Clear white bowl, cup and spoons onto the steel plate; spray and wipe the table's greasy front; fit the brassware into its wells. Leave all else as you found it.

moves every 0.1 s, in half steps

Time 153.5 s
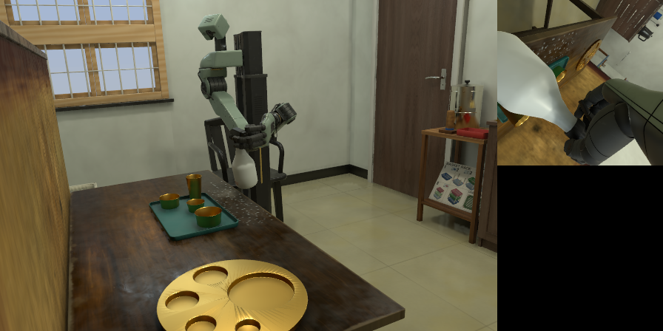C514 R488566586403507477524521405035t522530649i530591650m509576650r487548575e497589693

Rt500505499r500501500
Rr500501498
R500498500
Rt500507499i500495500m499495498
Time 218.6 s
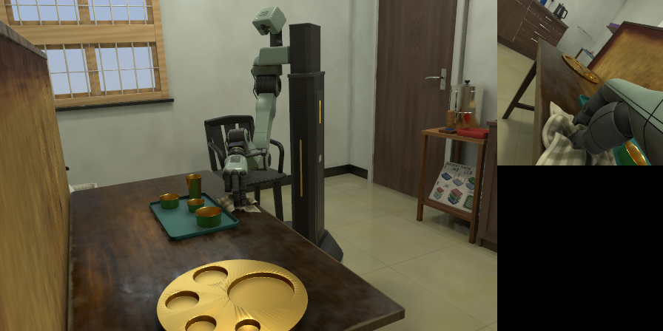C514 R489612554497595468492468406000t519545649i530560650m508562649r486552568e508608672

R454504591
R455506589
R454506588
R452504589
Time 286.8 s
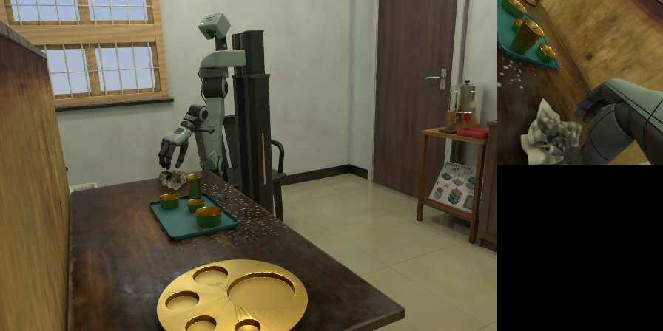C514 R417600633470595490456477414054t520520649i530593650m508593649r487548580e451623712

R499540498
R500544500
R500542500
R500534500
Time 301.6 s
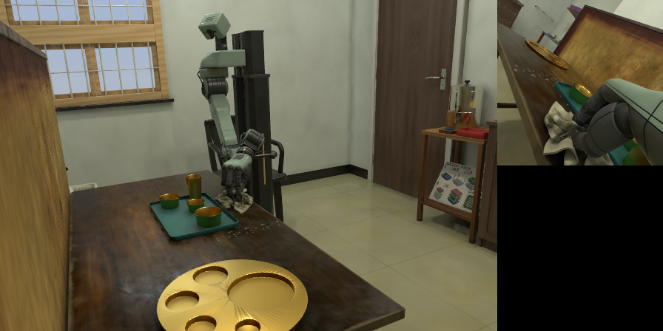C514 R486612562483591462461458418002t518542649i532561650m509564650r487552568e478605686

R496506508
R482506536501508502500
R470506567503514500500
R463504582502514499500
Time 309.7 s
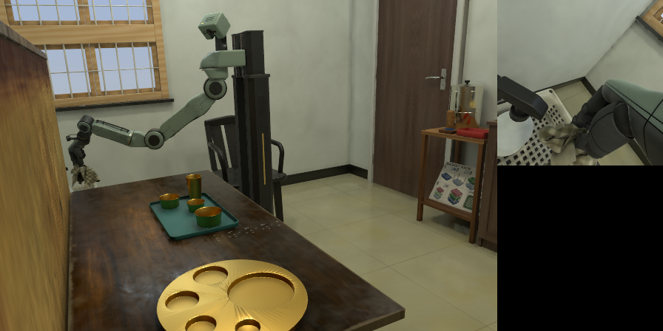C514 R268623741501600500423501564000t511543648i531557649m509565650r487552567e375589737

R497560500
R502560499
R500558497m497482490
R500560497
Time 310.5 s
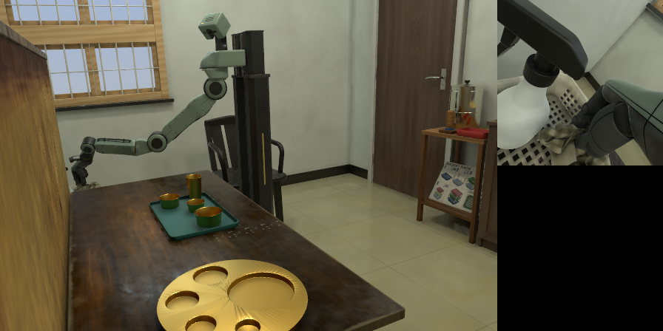C514 R267650741500600500423500564000t511543648i531557649m503564650r487552567e378593738

R500558500
R500548500
R500534500
R500516500
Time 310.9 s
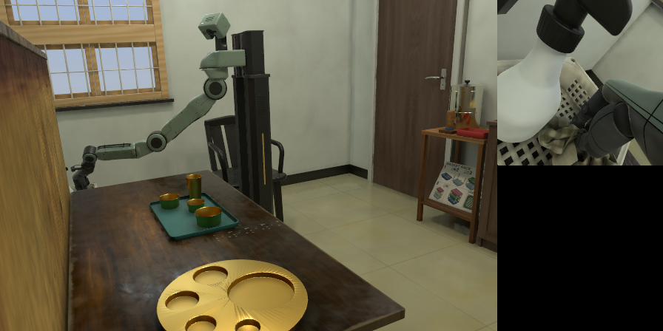C514 R267661741500600500423500564000t511543648i531557649m502564650r487552567e378592738

hold
R502500499
hold
R501500502500502500500
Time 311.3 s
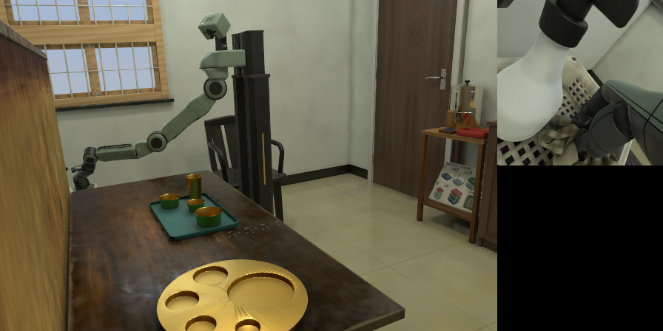C514 R267661740500600500423500564000t511543648i531557649m502564650r487552567e378593738

R500500503
Rt512534486i495487494m505485492
Rt510516495i499503500m506499497r500498504
Rt508490500i501522501m503514499r500497509
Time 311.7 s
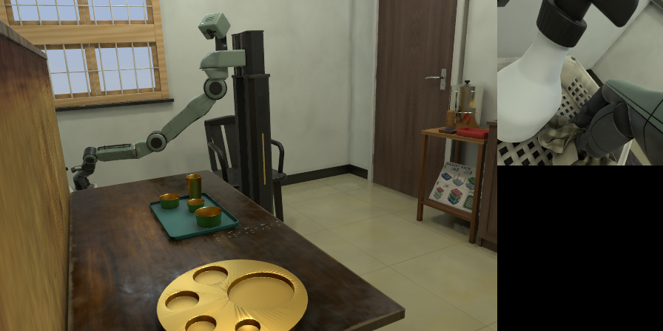C514 R267661741500600500424500565000t512543648i530559650m508566650r487551568e378592738

Rt507480501i501526501m501521500r500499508
Rt506477501i500523499m500522500r500499507
Rt502486500i499515499m501513500r500499505
Rt500496500i500506499m500504500
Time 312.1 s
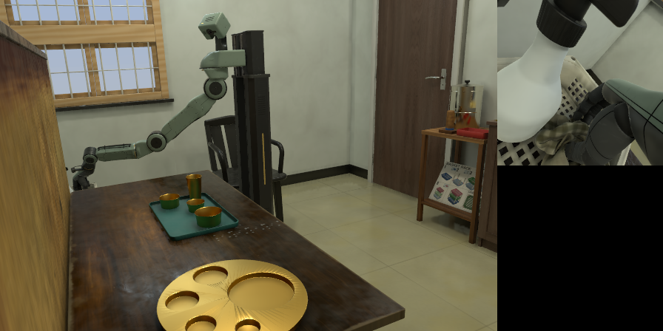C514 R267661741500600500424500565045t520523649i531587650m508589649r487549578e378592738

hold
hold
R500500497t500501500
R500494497
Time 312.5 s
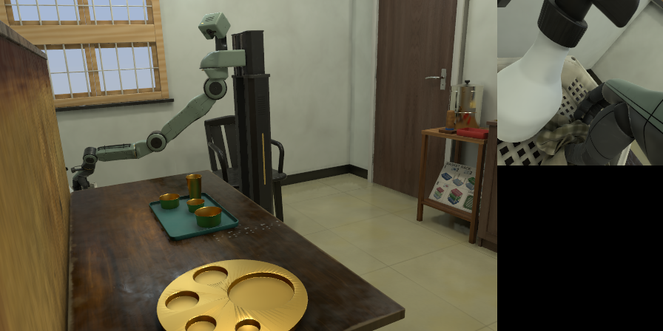C514 R267661741500600500424500565046t519524649i531589649m508589650r487548580e378592738

R500480500
R500464500
R500444500
R500430500
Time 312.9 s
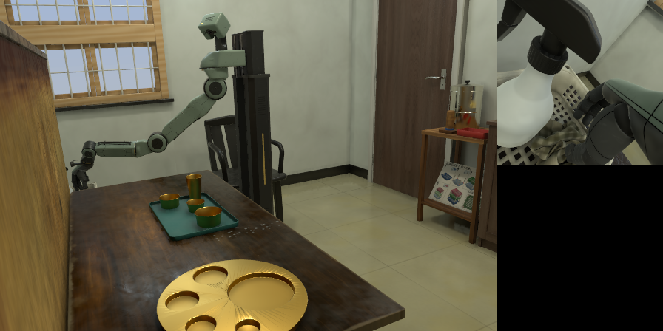C514 R267651741500600500424500565045t520524649i531589649m508589650r487548580e379593738

R500422503
R500420500
R499418498
R499416498
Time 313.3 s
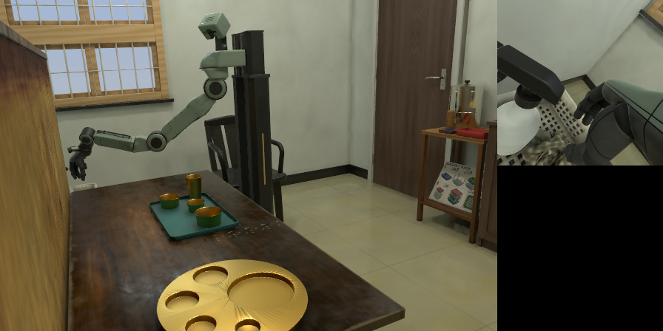C514 R267633741499600500424500565045t520524649i531589649m508589650r487548580e378592738

R500414503
R501414502
R500408500
R499408498
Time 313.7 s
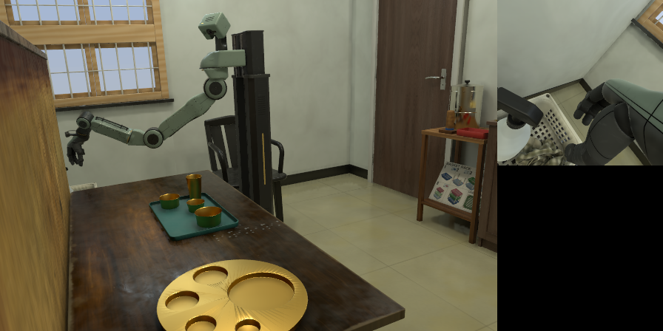C514 R267614741499600500424500565045t520524649i531589649m508589650r487548580e374587737

R500418500
R500434500
R500454500
R500474500
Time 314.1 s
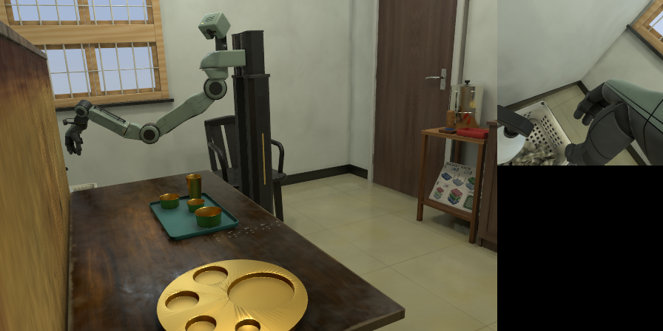C514 R267601741500600500424500565045t520524649i531589649m508589650r487548580e370581736

R498490501
R498498501
R500500500
hold
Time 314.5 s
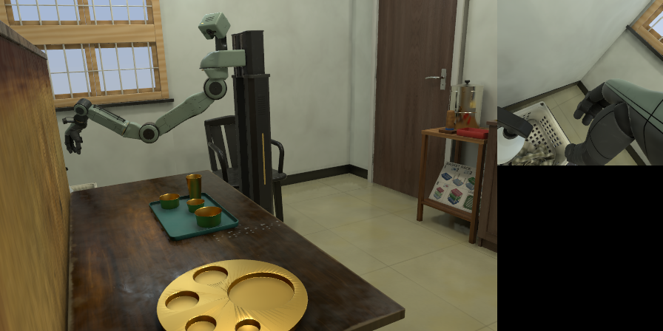C514 R267600741500600500424500565045t520524649i531589649m508589650r487548580e370580736

R504500492500498500500t500496500i500503500m500503500
R510498480500494500500t500493500i500507500m500507500
R519498461500490500500t500490500i500510500m500510500
R529496442500484500500t500489500i500511500m500511500
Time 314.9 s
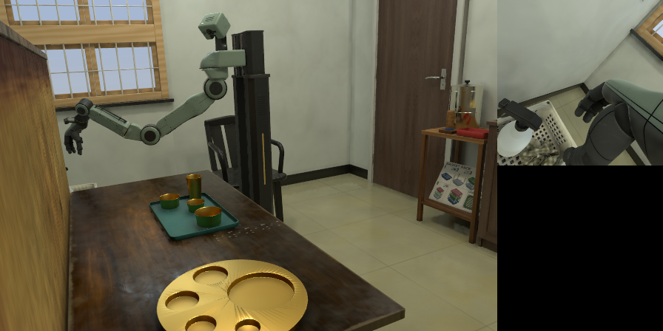C514 R270600735500600500420500560062t519516649i531597650m508597650r487548580e371583735

R539494424500480500500t500488500i500511500m500511500
R546492414500478500500t500488500i500511500m500511500
R550492409500476500500t500488500i500511500m500511500
R551492408500474497500t500489500i500510500m500511500
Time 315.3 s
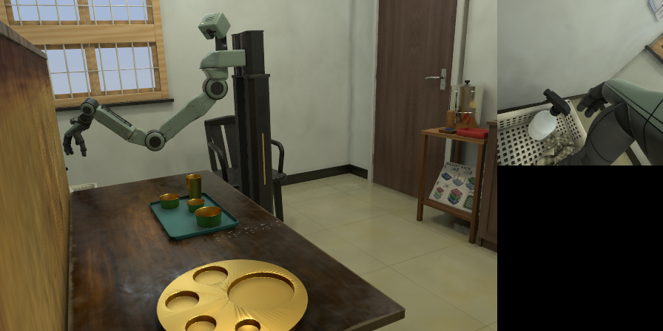C514 R281598715499600500411499545091t519501649i531611650m508611650r487548580e377589727

R553492409500474497500m500507500
R554492408499474498500
R557492409499474498500
R559492412499474498500
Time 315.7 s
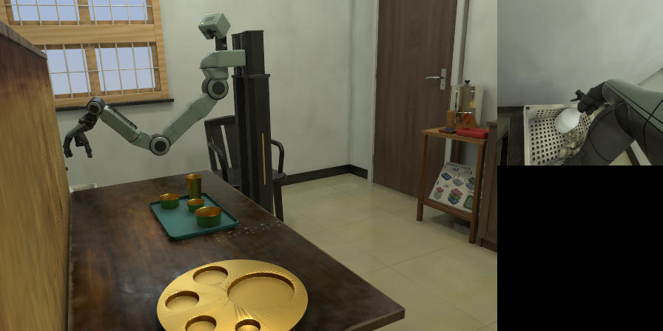C514 R293596695499600500404499526101t519496649i531616650m508616650r487548580e384593719

R562492412499474498500
R565492413499472498500
R566492417499472498500
R567492419499472498500
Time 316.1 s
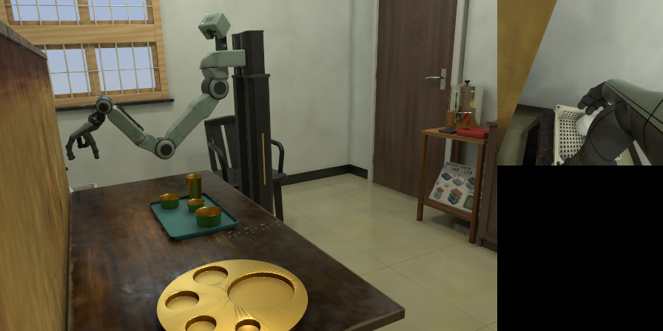C514 R308594676499600500400499505101t519496649i531616650m508616650r487548580e391597712

R571492421500472497500
R572490422500472497500
R572490422499472498500
R573492424499472498500
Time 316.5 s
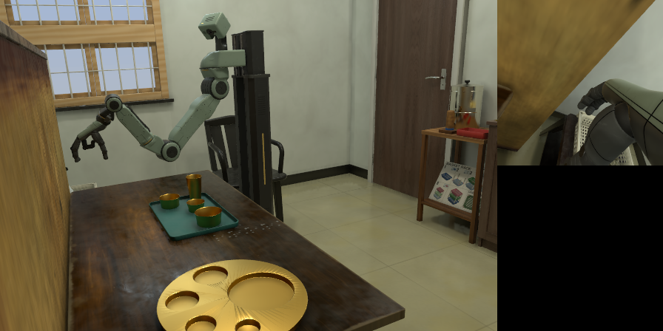C514 R324592659500600500401500484101t519496649i531616650m508616650r487548580e398599705

R576492427500470500500
R577492429500470500500
R578490430499470498500
R578490430499470498500
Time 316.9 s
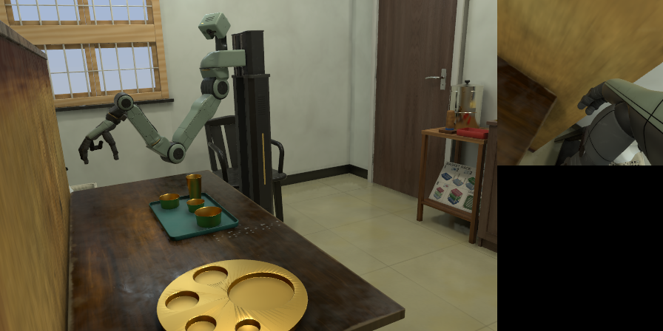C514 R342590643499600500408499461101t519496649i531616650m508616650r487548580e405600698

R579490432499470498500
R582492433499470498500
R584490431499470498500
R585490433499470498500
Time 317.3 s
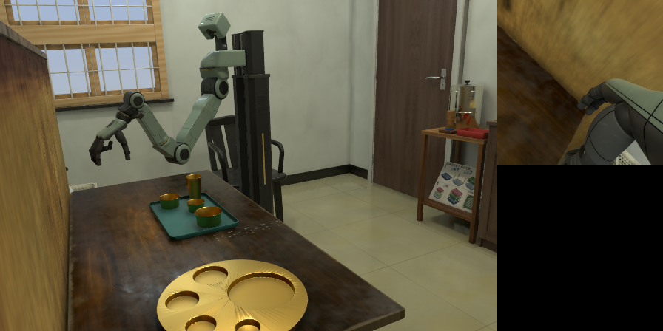C514 R360588627499600500419500441101t519496649i531616650m508616650r487548580e412600691

R584490436499470498500
R584490439500470500500
R585492440500470500500
R588492441500468497500
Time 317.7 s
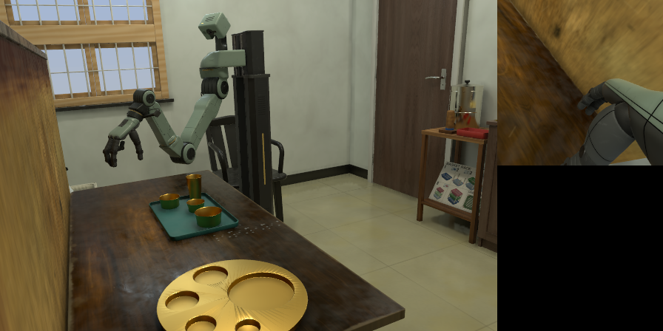C514 R380586614499600500436500424101t519496649i531616650m508616650r487548580e420598685

R589490442500470497500
R590490444499470498500
R591490445497470500500
R590490447499470498500
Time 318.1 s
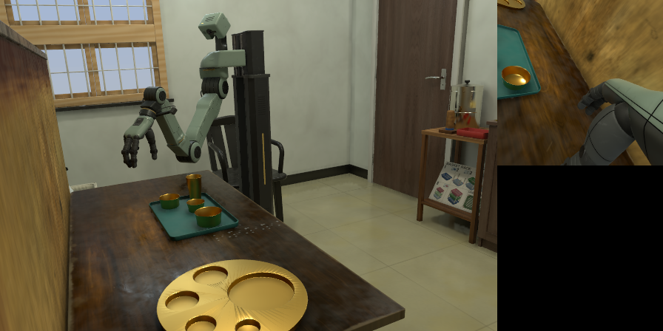C514 R400584601499600500455500411101t519496649i531616650m508616650r487548580e427596679

R592492450499470498500
R593492451499472498500
R596490455499472498500
R597490456499472498500
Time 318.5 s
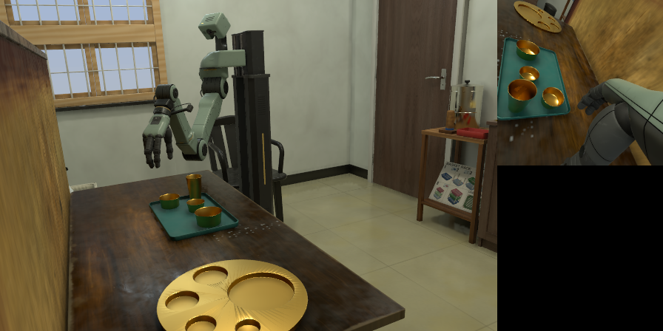C514 R421582590500600501476500403101t519496649i531616650m508616650r487548580e436592673

R598490461499472498500
R597492463500472500500
R598492465498472501500
R601490466499472498500
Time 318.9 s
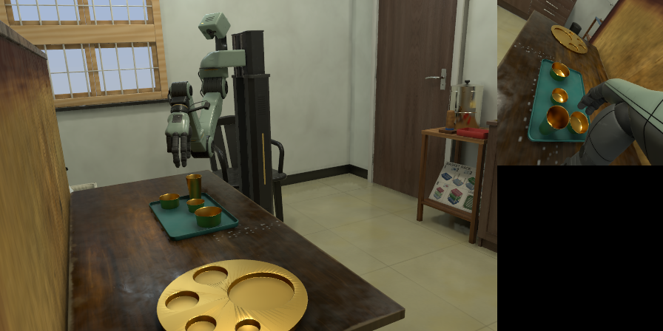C514 R444580582499600501498501400101t519496649i531616650m508616650r487548580e445589668

R596492469499474498500
R587492473499476498500
R569494479499480498500
R547496486499486498500
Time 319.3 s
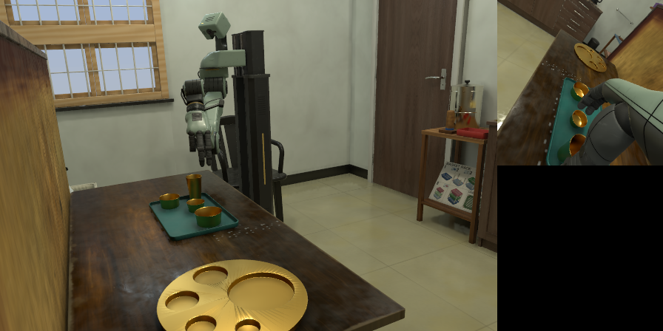C514 R461579576499600501515501401101t519496649i531616650m508616650r487548580e453584664

R527498493
R513498498499498498500
hold
hold
hold
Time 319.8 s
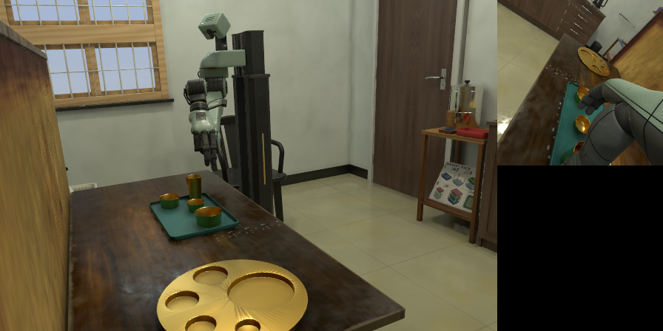C514 R464579576500600500517500401101t519496649i531616650m508616650r487548580e455583664

hold
hold
hold
R497500500
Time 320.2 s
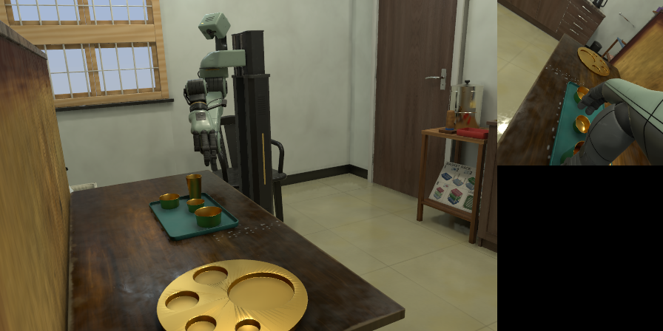C514 R464579576500600500517500401101t519496649i531616650m508616650r487548580e455583664

hold
R498500501
hold
hold
B499500498
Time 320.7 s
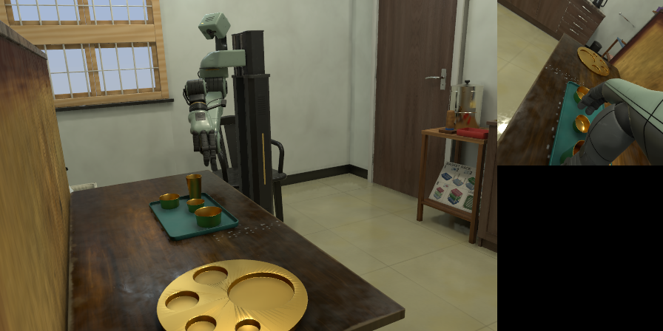C514 R463579576500600500517500401101t519496649i531616650m508616650r487548580e455584664

B498500494
B497500488
B495500483
B494500478
